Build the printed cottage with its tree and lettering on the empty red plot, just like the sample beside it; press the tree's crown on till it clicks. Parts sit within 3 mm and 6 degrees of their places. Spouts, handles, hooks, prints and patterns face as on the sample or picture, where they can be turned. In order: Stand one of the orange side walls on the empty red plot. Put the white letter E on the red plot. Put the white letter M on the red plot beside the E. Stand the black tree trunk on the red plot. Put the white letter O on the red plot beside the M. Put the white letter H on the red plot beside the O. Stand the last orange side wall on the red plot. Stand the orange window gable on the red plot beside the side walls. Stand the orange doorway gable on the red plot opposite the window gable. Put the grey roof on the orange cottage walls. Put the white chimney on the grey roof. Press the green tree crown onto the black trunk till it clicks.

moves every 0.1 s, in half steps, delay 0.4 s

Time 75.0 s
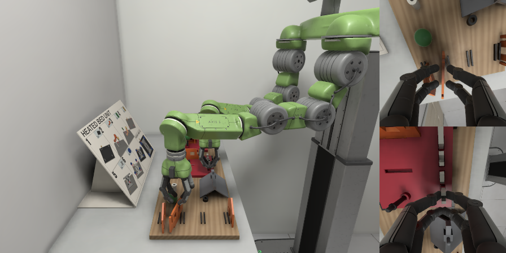C519 R519633490500600500600500498002t518493647i518511647m482504646r482494645e586577529 L486624418500600500596500471013t518515647i518485647m482485647r482514647e561560435

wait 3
R502502503
R501506502
R501508502
R501508502
R502510503
R502510503
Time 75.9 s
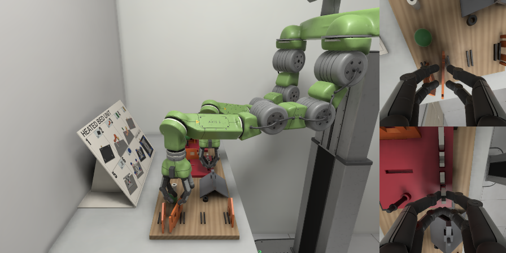C519 R519633491500600500600500498002t518493647i518511647m482504646r482494645e586577529 L486625418500600500596500471013t518515647i518485647m482485647r482514647e561560435

R502508503
R504510502
R504510502
R504512502
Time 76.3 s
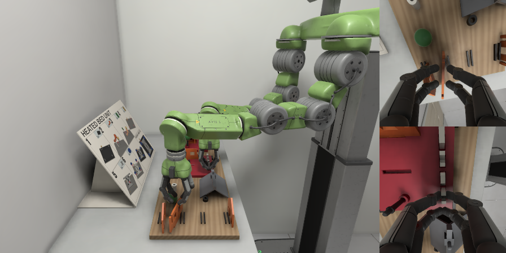C519 R518635491500600500600500498002t518493647i518511647m482504646r482494645e586578529 L486625418500600500596500471013t518515647i518485647m482485647r482514647e561560435

hold
R505508504
hold
hold
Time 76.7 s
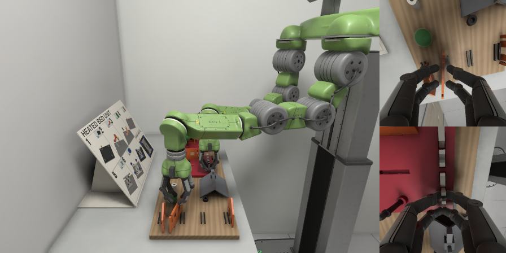C519 R518637491500600500600500498001t518493647i518511647m482504646r482494645e586579529 L486624418500600500596500471013t518515647i518485647m482485647r482514647e561560435

hold
R501498502498500501500
L504498502
hold
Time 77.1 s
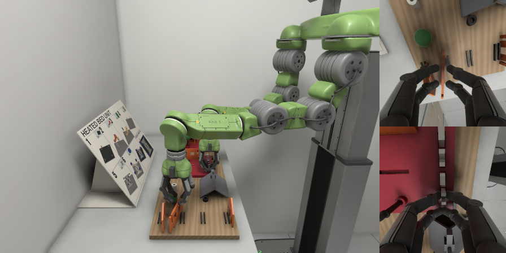C519 R519638491500600500600500498000t518495646i518508646m482504646r482494645e586579529 L486624418500600500596500471013t518515647i518485647m482485647r482514647e561560435

hold
Rt500518490
R498498501
R496498501
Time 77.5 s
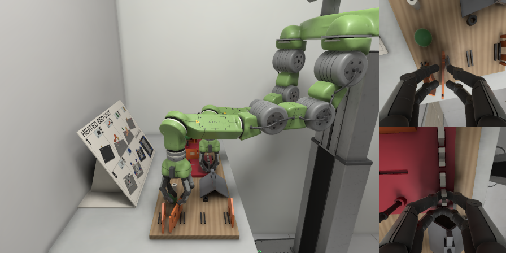C519 R519638491500600500600500498000t518496646i518508646m482504646r482494645e586580529 L486625418500600500596500471013t518515647i518485647m482485647r482514647e561560435

hold
hold
hold
hold
hold
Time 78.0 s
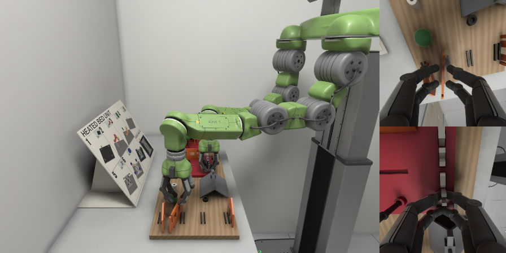C519 R518638491500600500600500498000t518496646i518509646m482504646r482494645e586580529 L486625418500600500596500471013t518515647i518485647m482485647r482514647e561560435

hold
R497498500
R496498501
R496498501
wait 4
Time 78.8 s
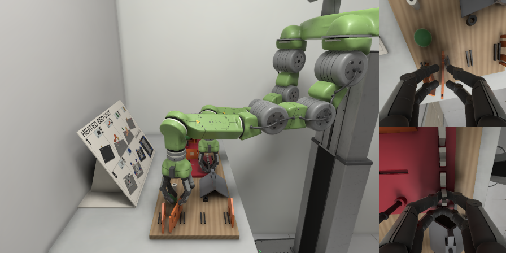C519 R518638491501600500600499498000t518496646i518509646m482504646r482494645e585579529 L486624418500600500596500471013t518515647i518485647m482485647r482514647e561560435

R497500502
R500502503
R500504503
R502506503
R502506503
hold
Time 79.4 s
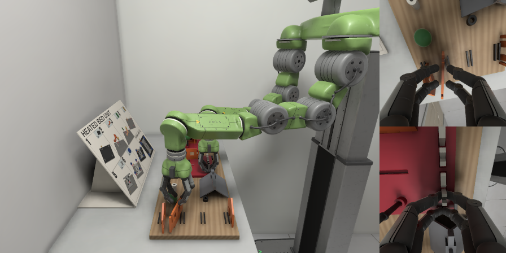C519 R518638491501600500600499498000t518496646i518509646m482504646r482494645e585579528 L486624418500600500596500471013t518515647i518485647m482485647r482514647e561560435

hold
hold
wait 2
R502504503t500509496i500483493m500486493r500514493
R502502503t500499500i500499500m500499500r500501500
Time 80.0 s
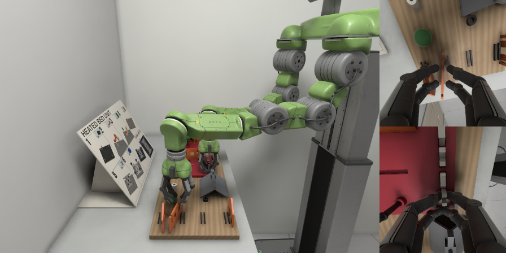C519 R518639491500600500600500498000t518496646i518509646m482504646r482494645e585580529 L486625418500600500596500471013t518515647i518485647m482485647r482514647e561560435

Ri500501500m500501500r500499500
Rt500499500i500502500m500501500r500499500
Rt500499499i500502500m500501499r500499499
Rt500498499i500502500m500502499r500498499
R502500503t500490500i500509500m500509500r500492500
R502496503t500488501i500511501m500509501
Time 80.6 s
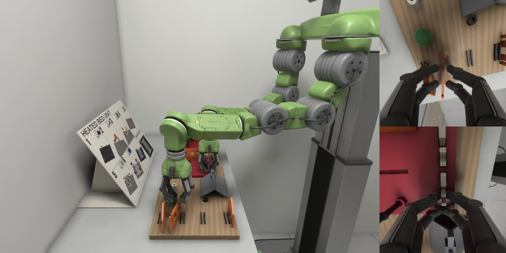C519 R518639491500600500600500498000t518494646i518510646m482506646r482492646e585580529 L486625418500600500596500471013t518515647i518485647m482485647r482514647e561560435

Rt500491501i500511501m500508501r500494501
Rt500497501i500503501r500497501
Rt500501500i500497500
Rt500501500
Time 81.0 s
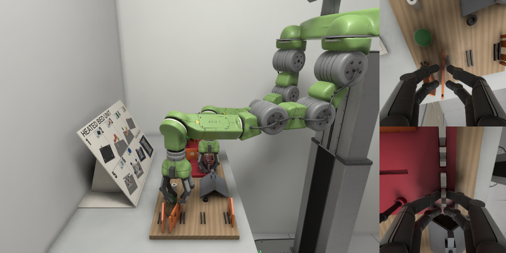C519 R518639491500600500600500498011t518488646i518515646m482511646r482488645e586580529 L486625418500600500596500471013t518515647i518485647m482485647r482514647e561560435

R501496502 L504500502
R501482502i500498500 L505508504
R502464503 L505518504
R500450513 L504522505
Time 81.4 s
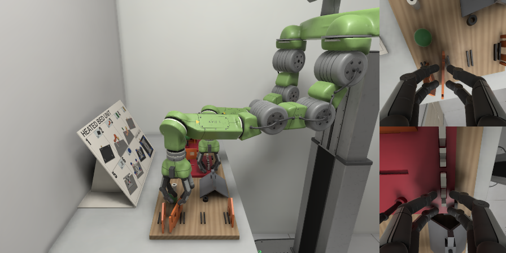C519 R518639491500600500600500498022t518482647i518521647m482516647r482484646e586580529 L486625418500600500596500471013t518515647i518485647m482485647r482514647e561560435

R497446525 L502518503t500497500i500503500m500503500r500497500
R490452543 L502510503t500495500i500505500m500505500r500495500
R486462558t500497500i500503500m500503500r500497500 L502506503i500505500m500505500r500495500
R483468571t500492500i500508500m500509500r500491500 Lt500495500i500505500m500505500r500495500
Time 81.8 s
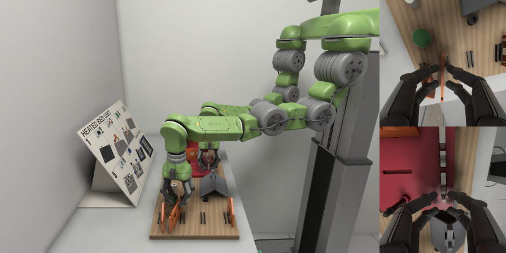C519 R518635491500600500600500498018t518483647i518517647m482517647r482484647e586579529 L486627418500600500596500471013t518515647i518485647m482485647r482514647e562561436

R479470581t500487500i500514500m500514500r500486500 Lt500495500i500505500m500505500r500495500
R476470594t500484500i500517500m500517500r500483500 Lt500497499i500505498m500505498r500495498
R473468606t500487500i500514500m500514500r500486500 Lt500490494i500517491m500517491r500484491
R472466612r500491500 Lt500482489i500528483m500527484r500474484
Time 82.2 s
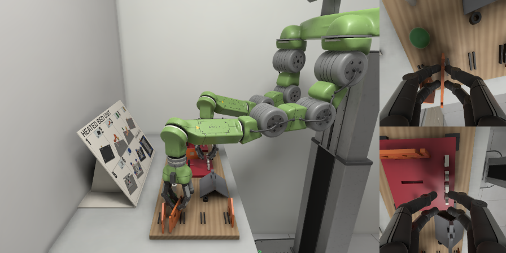C519 R515625500500600499600500498021t518481647i518518647m482518647r482482647e585575532 L486630418500600500596500471005t518510647i518489647m482489647r482510647e562562436

R472466612 L502494503t500480488i500529482m500529482r500471482
R471466610 L504478505m500528483r500472483
R472468609 L505460514500506500500
R475470602 L510450546500518500500
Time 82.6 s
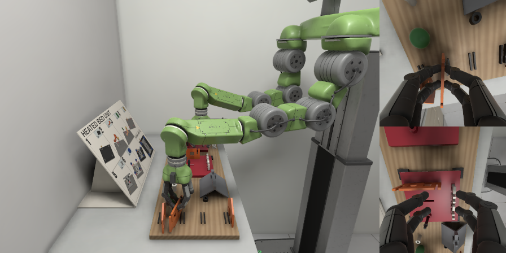C519 R510618521500600499600500498055t518464647i518535647m482535647r482465647e584571538 L486630418500600500596500471001t518508646i518492646m482491646r482508646e562563436

R478478590 L514450577500532500500
R486494564 L517458605500544500500
R492508539 L520466618502550499500
R498510517 L522474624502552499500
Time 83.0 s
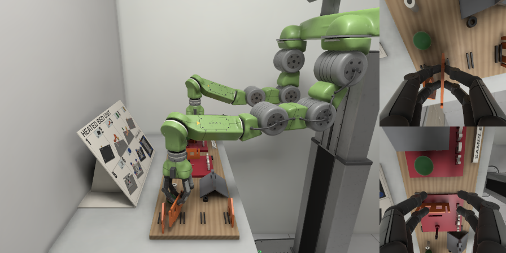C519 R503612543500600499600500498059t518462647i518537647m482538647r482462647e580566546 L487625420500600500595500468000t518508646i518492646m482492646r482508646e562561436

R501502504 L520476625502552499500
L520476625500552500500
L520474625500554500500
L522476624502554499500
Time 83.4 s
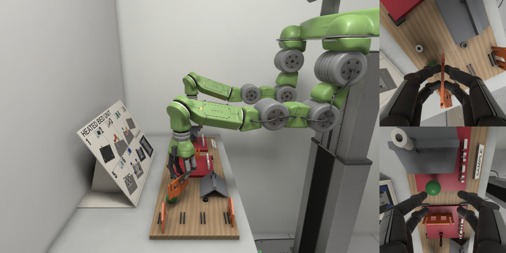C519 R500611555500600499600500498059t518462647i518537647m482538647r482462647e576564551 L490617442499600500580500440000t518508646i518492646m482492646r482508646e567560445

L521476623502552499500
L521476623502552499500
L521480623502552499500
L520500615502548499500
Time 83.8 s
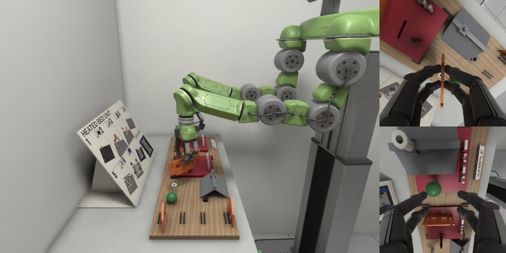C519 R500611555500600500600500498059t518462647i518537647m482538647r482462647e576564551 L493612468499600499552500415000t518508646i518492646m482492646r482508646e570559456

L518524602500542500500
L514542567500530500500
L507546532501516502500
L504546509
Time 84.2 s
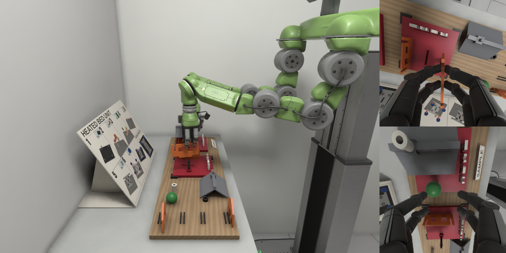C519 R500611556500600500600500498059t518462647i518537647m482538647r482462647e576564551 L497608494500600500517500401000t518508646i518492646m482492646r482508646e570556467

L503544500
L503540498
L502534499
L502518499
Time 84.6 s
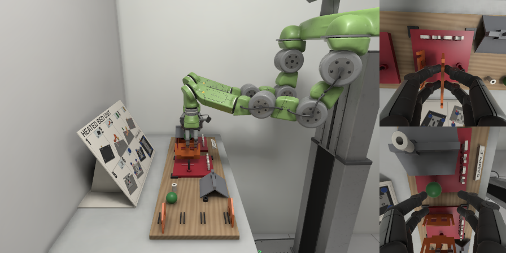C519 R500611556500600500600500498059t518462647i518537647m482538647r482462647e576564551 L499616507500600499498499400000t518508646i518492646m482492646r482508646e569559474

L502504499
hold
hold
hold
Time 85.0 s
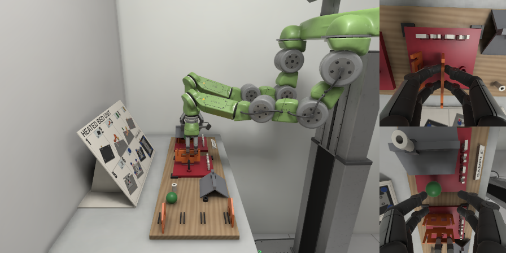C519 R500611556500600500600500498059t518462647i518537647m482538647r482462647e576564551 L499625507500600500498500400000t518508646i518492646m482492646r482508646e569563474

hold
R502498496
R504498495
R504498495
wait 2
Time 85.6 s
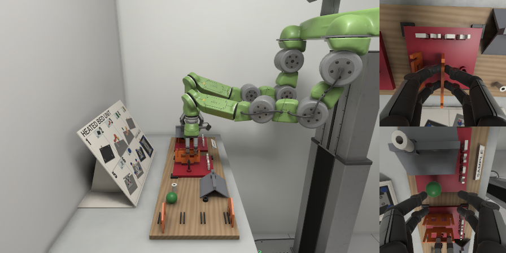C519 R500611556500600500600500498059t518462647i518537647m482538647r482462647e576564551 L499625507500600500498500400000t518508646i518492646m482492646r482508646e569564474

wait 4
L503502498502500499500
L505506496
L505508496503500500500
L503508498503500500500
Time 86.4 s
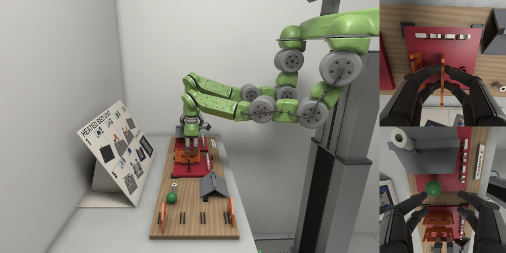C519 R500611555500600500600500498059t518462647i518537647m482538647r482462647e576564551 L499625507500600500498500400000t518508646i518492646m482492646r482508646e569564474

L503510498
L503510498
L503510498
L503510498
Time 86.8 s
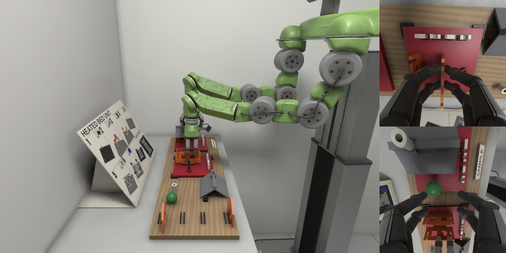C519 R500611555500600500600500498059t518462647i518537647m482538647r482462647e576564551 L499626507500600501498501400000t518508646i518492646m482492646r482508646e570564474

L503512498
L503512498
L505510496
hold
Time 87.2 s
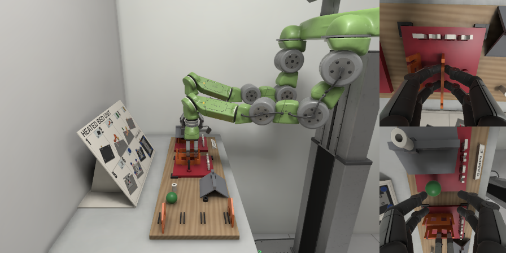C519 R500611555500600500600500498059t518462647i518537647m482538647r482462647e576564551 L500629507500600502498502400000t518508646i518492646m482492646r482508646e570565473

L503510498
hold
hold
hold
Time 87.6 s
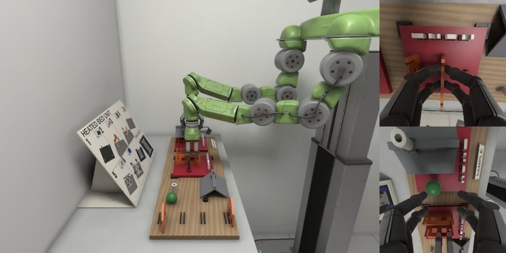C519 R500611555500600500600500498059t518462647i518537647m482538647r482462647e576564551 L500629507500600502498502400000t518508645i518492646m482492646r482508645e570566473

L503508498t500490496i500515493m500515493r500485494
L503504498t500501500i500501500m500501500r500499500
Li500499500m500499500r500501500
Lt500501500i500499500m500499500r500501500
Lt500501500i500498500m500498500r500501500
Lt500502500i500498500m500498500r500502500
L503496498t500506500i500494500m500494500r500506500
L503490498m500495500r500506500
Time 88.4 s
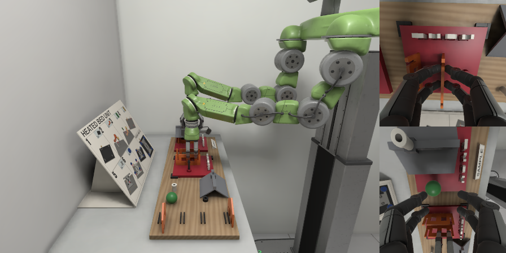C519 R500611555500600500600500498059t518462647i518537647m482538647r482462647e576564551 L499629507500600502498502400003t518509646i518490646m482490646r482509646e570566473

L502476499
L501462494500502500500
L496456478500510500500
L492460456500520500500
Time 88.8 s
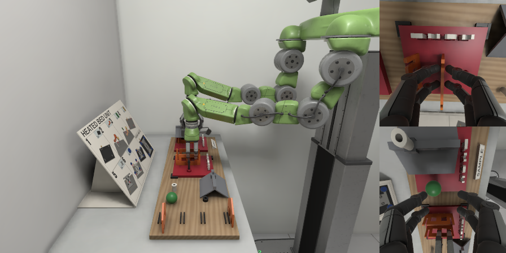C519 R500611555500600500600500498059t518462647i518537647m482538647r482462647e576564551 L500630507500600502498502400011t518514646i518486646m482486646r482513646e570566473

L487472437500528500500
L483482425500534500500
L479492410500540500500
L474492394498548501500
